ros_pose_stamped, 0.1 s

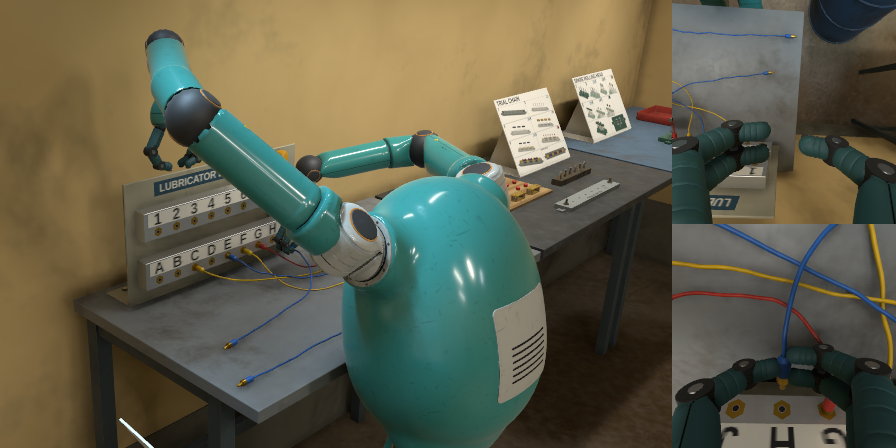R 538 -168 56, 22 3 -98, -11 99 1, 5, tips 0 -12 130, 12 10 131, -12 10 132. L 440 268 385, -13 1 -99, 1 100 1, 24, tips 0 22 129, 12 -20 130, -12 -20 130. Base. Camera -756 1201 861, 60 -72 -36, -75 -65 5
right_pose: {position: {x: 0.5377, y: -0.1677, z: 0.0559}, orientation: {x: -0.057, y: 0.992, z: 0.009, w: 0.110}}
right_gripper: {position: 0.0046}
right_thumb: {thumb_x: 0.0000, thumb_y: -0.0115, thumb_z: 0.1300}
right_index: {index_x: 0.0115, index_y: 0.0102, index_z: 0.1307}
right_middle: {middle_x: -0.0115, middle_y: 0.0101, middle_z: 0.1317}
left_pose: {position: {x: 0.4398, y: 0.2677, z: 0.3853}, orientation: {x: -0.003, y: -0.998, z: -0.004, w: 0.067}}
left_gripper: {position: 0.0242}
left_thumb: {thumb_x: 0.0000, thumb_y: 0.0215, thumb_z: 0.1292}
left_index: {index_x: 0.0115, index_y: -0.0195, index_z: 0.1302}
left_middle: {middle_x: -0.0115, middle_y: -0.0201, middle_z: 0.1303}
base: {forward: 0.0000, left: 0.0000, turn_left: 0.000}

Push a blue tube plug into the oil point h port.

right_pose: {position: {x: 0.5566, y: -0.1675, z: 0.0559}, orientation: {x: -0.052, y: 0.992, z: 0.009, w: 0.110}}
right_gripper: {position: 0.0000}
right_thumb: {thumb_x: 0.0000, thumb_y: 0.0037, thumb_z: 0.1197}
right_index: {index_x: 0.0115, index_y: -0.0008, index_z: 0.1236}
right_middle: {middle_x: -0.0115, middle_y: -0.0047, middle_z: 0.1235}
left_pose: {position: {x: 0.4395, y: 0.2677, z: 0.3854}, orientation: {x: -0.003, y: -0.998, z: -0.004, w: 0.067}}
left_gripper: {position: 0.0238}
left_thumb: {thumb_x: 0.0000, thumb_y: 0.0216, thumb_z: 0.1292}
left_index: {index_x: 0.0115, index_y: -0.0197, index_z: 0.1303}
left_middle: {middle_x: -0.0115, middle_y: -0.0194, middle_z: 0.1305}
base: {forward: 0.0001, left: 0.0000, turn_left: 0.000}
